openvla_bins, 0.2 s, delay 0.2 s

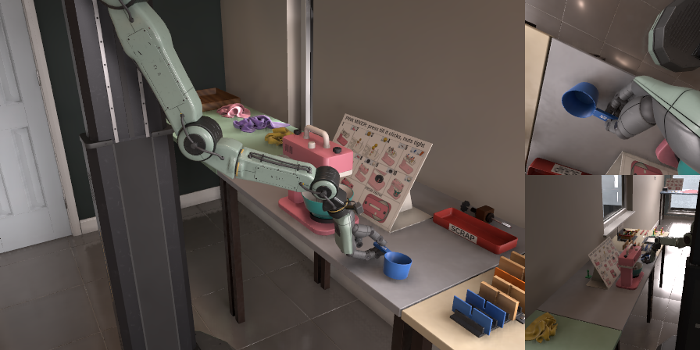R 324 198 1319, 89 26 38, -37 89 25, 3, tips 19 45 148, 30 67 150, 8 68 150, -13 51 67. Base. Camera 1549, -3 -92 -39

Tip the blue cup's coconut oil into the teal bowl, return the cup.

128 128 128 128 128 128 0 128 128 128 128 128 128 128 128 128 128 128 128 128 128 128
